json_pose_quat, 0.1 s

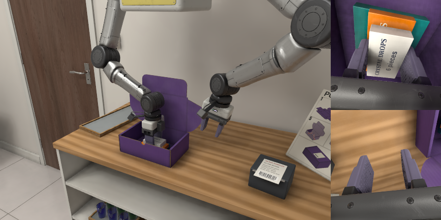R -36 -251 174, -5 20 -98, -21 96 21, 45. L -71 2 50, 1 0 -100, 98 21 0, 49. Base. Camera -735 -672 581, 68 62 -38, 67 -74 -1
{"right": {"position": [-0.036, -0.251, 0.174], "rotation": [0.013, 0.106, -0.989, -0.103], "gripper": 0.045}, "left": {"position": [-0.071, 0.002, 0.050], "rotation": [0.002, 0.627, 0.779, 0.001], "gripper": 0.049}, "base": [0.000, 0.000, 0.000]}

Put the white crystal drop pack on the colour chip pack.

{"left": {"position": [-0.072, 0.002, 0.050], "rotation": [0.003, 0.627, 0.779, 0.000], "gripper": 0.066}}
